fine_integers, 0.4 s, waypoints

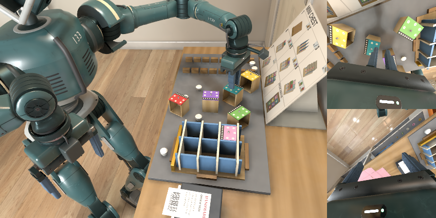R 373 -195 257, 0 0 -100, 0 100 0, 110. L 459 388 126, 1 -1 -100, -8 -100 1, 20. Base. Camera 749 -303 706, -50 54 -68, 79 60 -11
37315,-19512,25739,-7,-31409,-15,11000,45851,38781,12624,31259,-1325,169,2022,0,0,0

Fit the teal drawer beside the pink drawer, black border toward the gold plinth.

37319,-19515,25737,-7,-31411,-3,11000,44508,42218,11405,30613,-6669,89,2022,-6,6,0
